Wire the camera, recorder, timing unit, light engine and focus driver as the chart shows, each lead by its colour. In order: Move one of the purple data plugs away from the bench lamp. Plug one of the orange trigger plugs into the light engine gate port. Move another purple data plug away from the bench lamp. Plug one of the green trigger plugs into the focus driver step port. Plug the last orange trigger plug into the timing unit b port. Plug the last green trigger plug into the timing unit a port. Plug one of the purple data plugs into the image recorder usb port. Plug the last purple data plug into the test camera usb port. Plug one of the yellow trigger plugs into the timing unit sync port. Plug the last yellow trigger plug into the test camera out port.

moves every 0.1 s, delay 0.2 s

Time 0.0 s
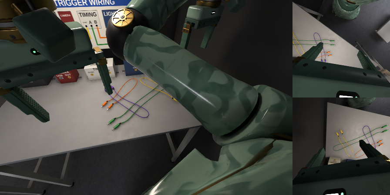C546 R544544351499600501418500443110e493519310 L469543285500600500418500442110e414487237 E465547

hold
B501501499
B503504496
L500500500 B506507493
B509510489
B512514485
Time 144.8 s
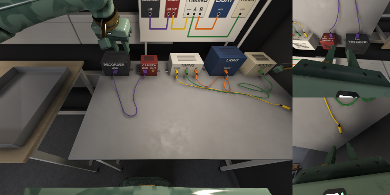C552 R672597323542585467562500579032e627546272 L479559356511590541403500525036e410521298 E500552

R500519500
R500512500
R500505500
R500501500
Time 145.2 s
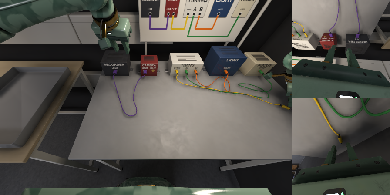C552 R672607325542585467561500579032e624551275 L479559356511590541403500525036e410521298 E500552

hold
hold
R500501499
R500503499
R500504499
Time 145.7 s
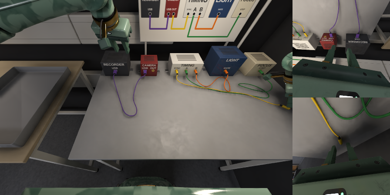C552 R672608325542585467561500579032e623551276 L479559356511590541403500525036e410521298 E500552

R500505499
R500505499501500501500
R500505500
R500505499500500500500
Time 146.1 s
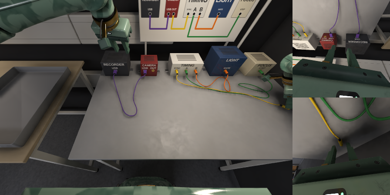C552 R672610324542585467561500579032e623552276 L479559356511590541403500525036e410521298 E500552

R500505499
R500505500
R500505500
R500505500
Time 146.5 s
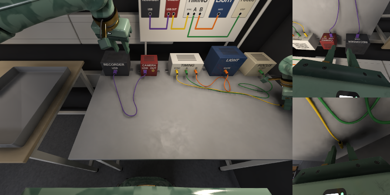C552 R673613324542585468561500579032e623553276 L479559356511590541403500525036e410521298 E500552

R500504499
R500499499
hold
hold
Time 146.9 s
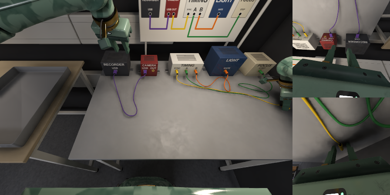C552 R673614324542585468561500579032e622554277 L479559356511590541403500525036e410521298 E500552

hold
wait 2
R500500500500500500468
hold
hold
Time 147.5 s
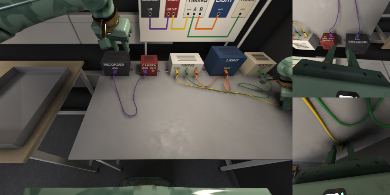C552 R673614324542585468561500579032e622554276 L479559356511590541403500525036e410521298 E500552

hold
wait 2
R499488499
R496475500500499500500
R484468503500493500500
